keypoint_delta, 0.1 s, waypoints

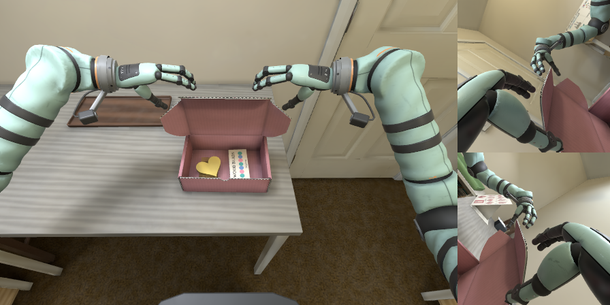R 93 282 369, -57 77 28, -80 -60 4, 74, tips 12 -4 104, 18 83 105, 4 83 105. L -111 283 373, 59 77 26, -79 61 -1, 75, tips 13 5 104, 18 -83 105, 3 -83 106. Base. Head 0 43. Camera 1333, 0 79 61, 100 0 0

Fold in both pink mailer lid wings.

R505495503505504494504507502t500500500i500500500m500500500 L496495502494502496496506503t500500500i500500500m500500500 B500500500 E499503
